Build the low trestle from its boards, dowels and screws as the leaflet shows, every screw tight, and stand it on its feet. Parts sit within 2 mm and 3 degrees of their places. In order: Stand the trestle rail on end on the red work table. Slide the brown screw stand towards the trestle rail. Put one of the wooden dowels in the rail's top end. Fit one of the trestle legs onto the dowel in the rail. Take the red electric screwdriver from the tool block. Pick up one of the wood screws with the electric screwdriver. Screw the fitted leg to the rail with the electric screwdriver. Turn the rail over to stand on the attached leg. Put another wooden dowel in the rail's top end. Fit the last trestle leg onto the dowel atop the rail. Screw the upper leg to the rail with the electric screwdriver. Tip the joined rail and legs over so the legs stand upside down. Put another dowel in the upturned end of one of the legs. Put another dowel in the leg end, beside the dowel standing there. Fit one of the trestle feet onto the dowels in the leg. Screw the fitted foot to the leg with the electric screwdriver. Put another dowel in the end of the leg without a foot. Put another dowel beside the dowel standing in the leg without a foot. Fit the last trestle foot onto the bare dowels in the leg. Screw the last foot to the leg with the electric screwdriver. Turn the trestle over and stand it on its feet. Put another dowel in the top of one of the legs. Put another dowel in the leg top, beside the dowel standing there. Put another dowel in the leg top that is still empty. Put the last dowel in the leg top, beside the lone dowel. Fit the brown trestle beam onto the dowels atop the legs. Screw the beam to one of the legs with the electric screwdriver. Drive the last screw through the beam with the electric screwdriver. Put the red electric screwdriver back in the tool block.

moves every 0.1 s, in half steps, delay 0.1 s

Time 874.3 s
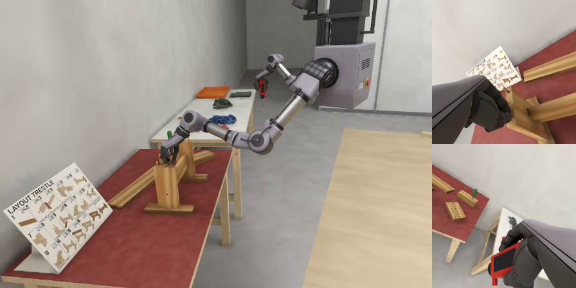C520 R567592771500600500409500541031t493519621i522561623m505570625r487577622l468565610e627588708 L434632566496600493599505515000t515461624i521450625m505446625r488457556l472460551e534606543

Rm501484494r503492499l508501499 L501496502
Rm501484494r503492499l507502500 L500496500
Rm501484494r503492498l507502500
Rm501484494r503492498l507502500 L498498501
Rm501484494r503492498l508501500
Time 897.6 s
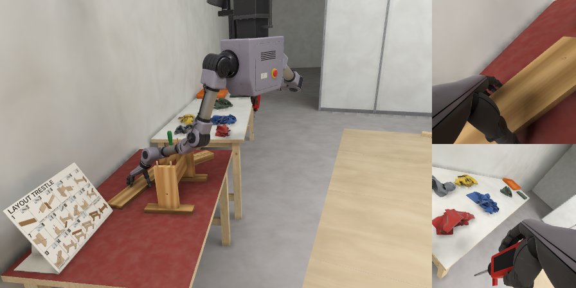C520 R559625820500600500495500600031t493519621i522561623m505570624r487577622l468565610e615578733 L377693633504600497593496463096t516508624i528380615m505383619r483384616l464417611e466613593

Rm501485494r503492499l508501500 Lt500469503i499515506m500509502r500504502
Rm501485494r503492499l508501500 Lt502451499i499523507m500514503r500507502
Rm501485494r503492499l508501499 Lt502458496i499521506r500507502
Rm501485494r503492499l508502499 Lt502457495i498526507m500516504l499497498
Rm501485494r503492498l508502500 Li498526507l500501500
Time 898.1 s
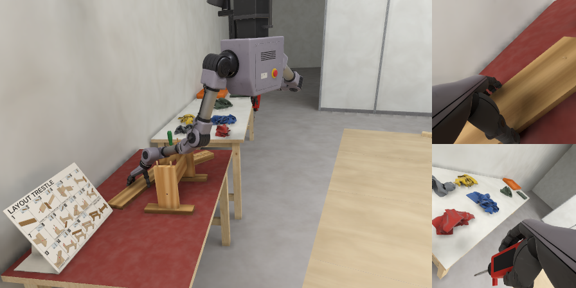C520 R559625820500600500495500600031t493519621i522561623m505570624r487577622l468564609e615578733 L378693633504600498593495463094t515495627i527386618m505386619r483386617l460395601e466613593

Rm501485494r503492498l507502500 Li498525507
Rm501485494r503492498l508502500 Lt503456495i499525506r500505502
Rm501485494r503492499l508501500
Rm501485494r503492499l508501500
Rm501485494r503492499l508501500
Rm501485494r503492498l508502500 L502488499i498525507r500506502
Rm501485494r503492498l508502500 L502468499
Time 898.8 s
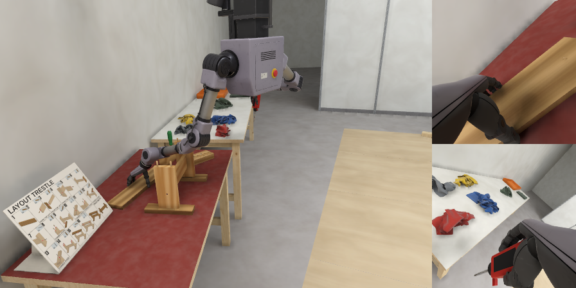C520 R559625820500600500495500600031t493519621i522561623m505570624r487577622l468565610e615578733 L378693633504600498593495463094t515495627i527386618m505386620r483387617l461399604e466613593

Rm501485494r503492498l508502500 L498436501
Rm501485494r503492499l508501500 L491402503501498502500
Rm501485494r503492499l508501500 L491388505501496502500
Rm501485494r503492499l508501500 L495386508500494500500
Rm501485494r503492498l508502499 L493390509500492500500
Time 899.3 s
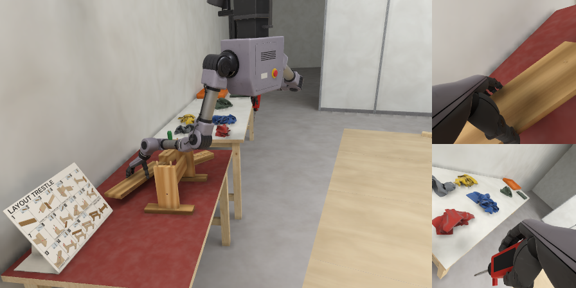C520 R559625820500600500495500600031t493519621i522561623m505570624r487577622l468565610e615578733 L378677633505600498593495465094t514496627i527386619m505386621r483387618l461399604e469614586

Rm501485494r503492498l508502499 L491390510501490502500t505455495i499524506r500507502
Rm501485494r503492499l508502500 L492388507501490502500
Rm501485494r503492499l508502500 L491388505500492500500
Rm501485494r503492499l508501500 L491388505500492500500
Rm501485494r503492498l508501500 L489388504501492502500
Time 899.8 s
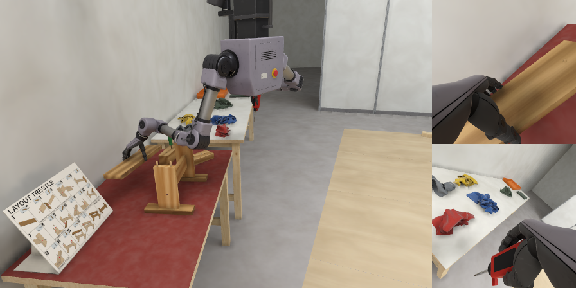C520 R559625820500600500495500600031t493519621i522561623m505570624r487577622l468565610e615578733 L377651634505600498596495472095t516496627i527386619m505387621r483387618l460399604e465612582

Rm501485494r503492498l508501500 L489390504501492502500
Rm501485494r503492498l508502500 L491388503500492500500
Rm501485494r503492499l508502500 L491394503500492500500
Rm501485494r503492499l508502500 L491410503501494502500
Rm501485494r503492499l508501500 L492432503501496502500t502455495i499524506m500514502r500506502
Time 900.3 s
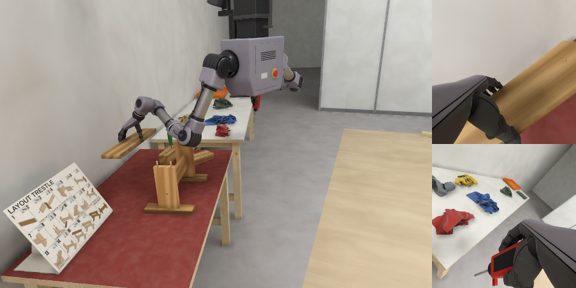C520 R559625820500600500495500600031t493519621i522561623m505570624r487577622l468565610e615578733 L376624635505600499598495479095t516496627i527386619m505387621r483387618l460399604e455608584

Rm501485494r503492498l508501500 L495454504500498500500i499523506r500506502
Rm501485494r503492498l508501499 L498474501i499523506r500506502
Rm501485494r503492498l508502499 L498486501i499523506r500507502
Rm501485494r503492499l508502500 Li499523506r500507502
Rm501485494r503492499l508502500 Li499523506r500507502
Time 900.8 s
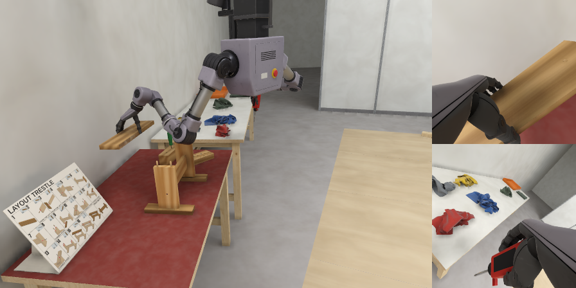C520 R559625820500600500495500600031t493519621i522561623m505570624r487577622l468565609e615578733 L375614635505600499598495481095t515496627i527386619m505387621r483387618l460399603e450606585

Rm501485494r503492499l508501500 Li499523506r500507502
Rm501485494r503492499l508501500 Li499523506r499507502
Rm501485494r503492498l508502500 Li499523506r499507502
Rm501485494r503492498l508502500 Lt504455495i499523506r499507502 B496498500
Rm501485494r503492498l508502500 Li499523506r499507502 B488494500
Rm501485494r503492499l508501500 Li499523506r499507502 B476489500
Rm501485494r503492499l508501500 Li499523506m500513502r499507502 B465484500
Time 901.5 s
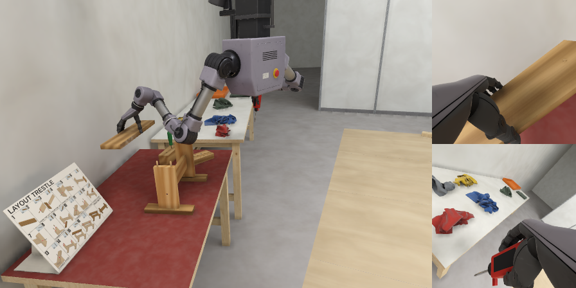C520 R562625819500600500495500600031t493519621i522561623m505570624r487577622l468565610e617578732 L378614634505600499598495481095t516496627i527386619m505387621r483387618l460398603e452606585

Rm501485494r503492499l508501500 Li499523506r499507502 B455480500
Rm501485494r503492498l508502500 Li499523506r499507502 B447476500
Rm501485494r503492498l508502499 Lt503455495i499523506r499507502 B442474500
Rm501485494r503492498l508501499 Li499523506r499507502 B439473500
Rm501485494r503492499l508501500 Li499522506r499507503 B439473500
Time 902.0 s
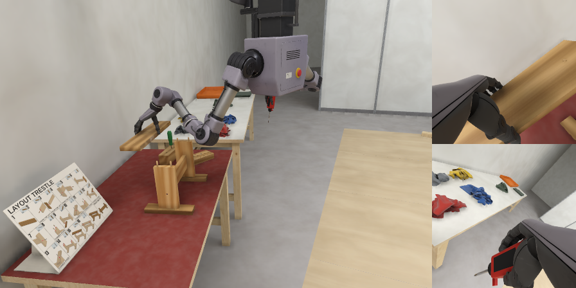C520 R589625810501600500495500600031t493519621i522561623m505570624r487577622l468565609e642578724 L405614625505600499598495481095t516496627i527386619m505387621r483387618l460398603e477606577

Rm501485494r503492499l508502500 Li499522506r499507503 B440473500
Rt517548483m501485494r503492499l508502500 Li499522506r499508503 B446476500
Rm501485494r503492498l508502500 Li499522506r499509503 B452478500
Rm501485494r503492498l508501500 Li499522506r499509503 B459482500
Rm501485494r503492498l508501500 Li499522506r499509503 B470486500
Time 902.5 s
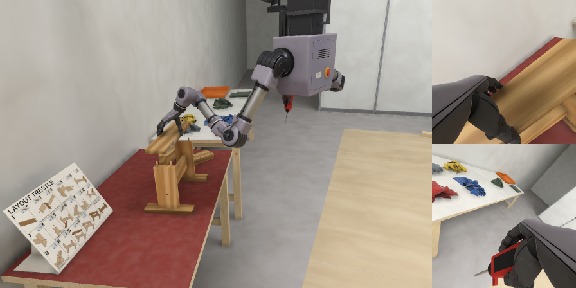C520 R619626800500600500495500600031t492519621i522561623m505570624r487577622l468565610e673578714 L435614616505600499598495481095t516496627i527386619m505387621r483388618l460398603e508606567

Rm501485494r503492499l508501500 Li499522506r499509503 B482492500
Rm501485494r503492499l508502500 Li499522506r499509503 B493497500
Rt519547484m501485494r503492499l508501500 Li500522506r499509503
Rm501485494r503492499l508501500 Li500522506r499510503
Rm501485494r503492499l508501500 Li500522506r499510503
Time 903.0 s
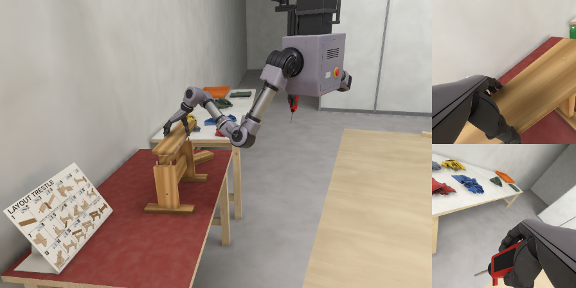C520 R626625798500600500495500600031t492519621i522561623m505570624r487577622l468565610e682578711 L441614613505600499598495481095t516496627i527386619m505387621r483388619l460397603e517606564

Rm501485494r503492498l508502499 Li500522506r499510503
Rm501485494r503492498l508502499 Li500522506r499510503
Rm501485494r503492498l508502500 Li500522506r499510503
Rm501485494r503492499l508502500 Li500522506r499510503
Rm501485494r503492499l508501500 Li500522506r499510503
Rm501485494r503492499l508501500 Li500522506r499510503
Rm501485494r503492498l508501500 Li500522506r499510503
Rm501485494r503492498l508502500 L492496495501500502500t502454495i500522506r499510503
Rm501485494r503492498l508502500 L478498487503500503500i500522506r499510503
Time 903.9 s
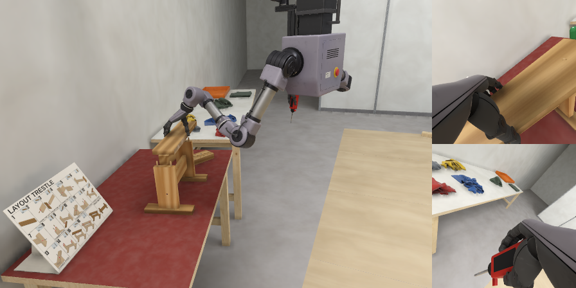C520 R626625798500600500495500600031t493519621i522561623m505570624r487577622l468565610e682578711 L441614613505600499598495481095t516496627i527386619m505387621r483388619l460397603e517606564

Rm501485494r503492499l508502500 L472500480505500502500i500522506r499510503
Rm501485494r503492499l508501500 L475498484i500522506r499510503
Rm501485494r503492499l508501500 L486496490i500521506r499510503
Rm501485494r503492499l508501500 Li500521506r499510503
Rm501485494r503492498l508502499 Lt503454494i500521505r499510503
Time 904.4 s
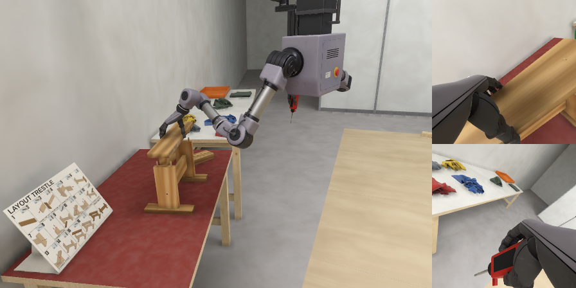C520 R626625798500600500495500600031t493519621i522561623m505570624r487577622l468565610e682578711 L436615610504600502598496481095t515496627i527386619m505387621r483388619l460397603e514603557

Rm501485494r503492498l508502499 Li500522505r499510503
Rm501485494r503492498l508502500 Li500522506r499510503
Rm501485494r503492499l508502500 Li500521506r499510503
Rm501485494r503492499l508501500 Li500521506r499510503
Rm501485494r503492499l508501500 Li500522506r499510503
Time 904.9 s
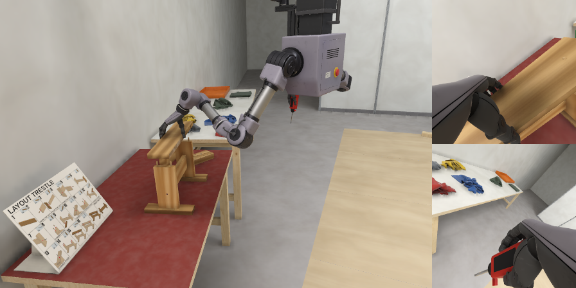C520 R626625798500600500495500600031t493519621i522561623m505570624r487577622l468565610e682578711 L436615610504600502598496481094t515495627i527386619m505386621r483387619l460397603e514603556

Rm501485494r503492498l508501500 Li500522506r499510503
Rm501485494r503492498l508502500 L497504503i500522506r499510503
Rm501485494r503492498l508502500 L497518503496500501500i500522506m500513502r499510503
Rm501485494r503492499l508502500 L497526503494500502500i500522506r499510503
Rm501485494r503492499l508501500 L499528503i500522506r499510503
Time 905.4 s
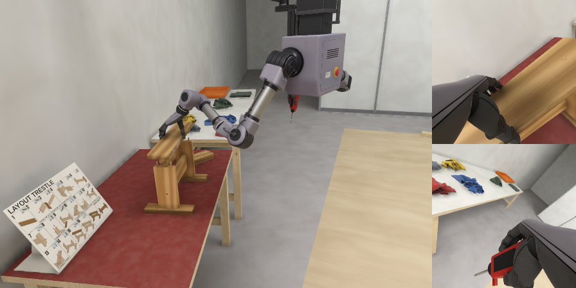C520 R626625798500600500495500600031t493519621i522561623m505570624r487577622l468565610e682578711 L436617610504600501598496481094t515495627i527386619m505386621r483387619l460397603e515604558

Rm501485494r503492499l508501500 L498522501i500522506r499510503
Rm501485494r503492498l508501500 L500516500i500522506r499510503
Rm501485494r503492498l508501499 L498508501i500522506r499510503
Rm501485494r503492498l508501499 L498504501i500522506r499510503
Rm501485494r503492499l508502500 Li500522506r499510503
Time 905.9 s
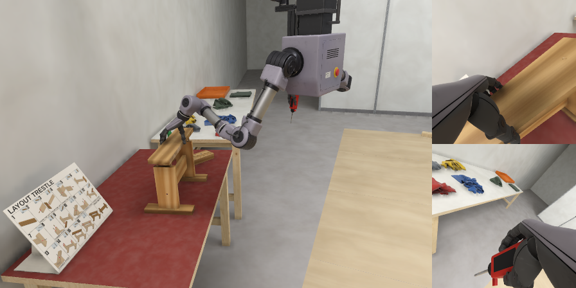C520 R626625798500600500495500600031t493519621i522561623m505570624r487577622l468565610e682578711 L436623610504600499598496481094t515495627i527386619m505386621r483387619l460397603e518606559

Rm501485494r503492499l507503500 Lt504455494i500522506r499510503
Rm501485494r503492499l508502500 Li500522506r499510503
Rm501485494r503492498l508501500 Li500522506r499510503
Rm501485494r503492498l508501500 Lt502455494i500522506r499510503
Rm501485494r503492498l508501500 Li500522506r499510503
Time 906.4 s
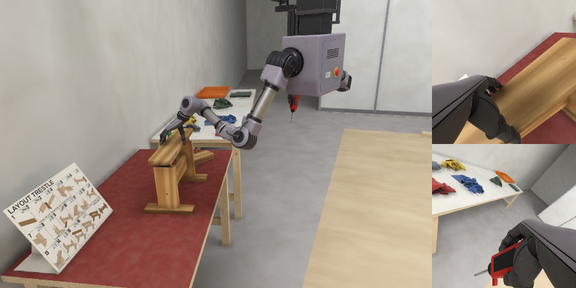C520 R626625798500600500495500600031t493519621i522561623m505570624r487577622l468565609e682578711 L436624610503600499598496481094t516495627i527386619m505386621r483387619l460397603e518606559

Rm501485494r503492499l508502500 Li500522506m500512501r499510503
Rm501485494r503492499l508502500 L498496501i500522506r499510503
Rm501485494r503492499l508502500 L500498500500500500500i500522506r499510503
Rm501485494r503492498l508501500 L500500500i500522506r499510503
Rm501485494r503492498l508501500 L500502500i500522506r499510503
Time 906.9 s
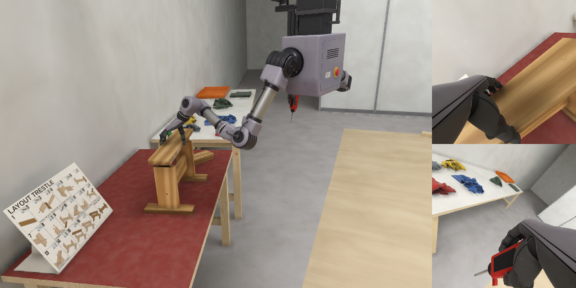C520 R626625798500600500495500600031t493519621i522561623m505570624r487577622l468565610e682578711 L436624610504600499598496481094t516495627i527385619m505386621r483387619l460397603e518606559

Rm501485494r503492499l508501499 L498502501i500522506r499510503
Rm501485494r503492499l508501499 L498502501i500522506r499510503
Rm501485494r503492499l508502500 L498502501i500522506r499510503
Rm501485494r503492498l508502500 L500502500i500522506r499510503
Rm501485494r503492498l508502500 L500504500i500522506r499510503
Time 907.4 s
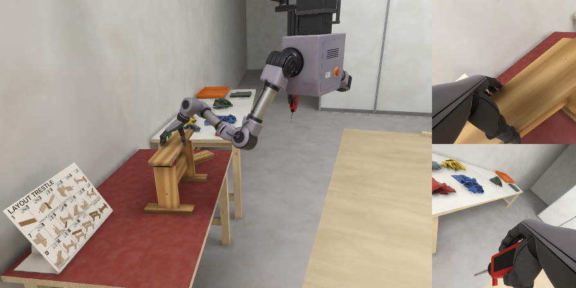C520 R626625798500600500495500600031t493519621i522561623m505570624r487577622l468565609e682578711 L436626610504600499598496481094t516495627i527385619m505386621r483387619l460397603e519606559

Rm501485494r503492498l508501500 L498504501t501455494i500522506r499510503
Rm501485494r503492499l508502500 L498506501i501522506r499510503
Rm501485494r503492499l508502500 L499506503i501522506r499510503
Rm501485494r503492499l508502500 L499508503i501522506r499510503
Rm501485494r503492498l508501500 Lt503454494i501522506r499510503
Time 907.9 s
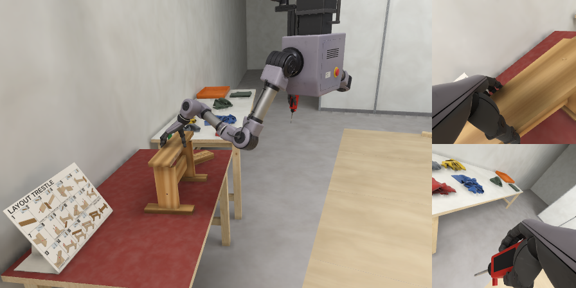C520 R626625798500600500495500600031t493519621i522561623m505570624r487577622l468565610e682578711 L436627610504600499598496481095t515496627i527386619m505386621r483387619l460397603e520607559

Rm501485494r503492498l508501500 Li501521506r499510503
Rm501485494r503492498l508501500 Li501521506r499510503
Rm501485494r503492499l508502500 Li501521506r499510503
Rm501485494r503492499l508502499 L500508500i501521506r498510503
Rm501485494r503492499l508501499 L500510500i501521506r498510503
Rm501485494r503492498l508501500 L500514500i501521506r498510503
Rt517548483m501485494r503492498l508502500 L501516502i501521506r498509503
Rm501485494r503492498l508502500 L501520502i501521506r498509503
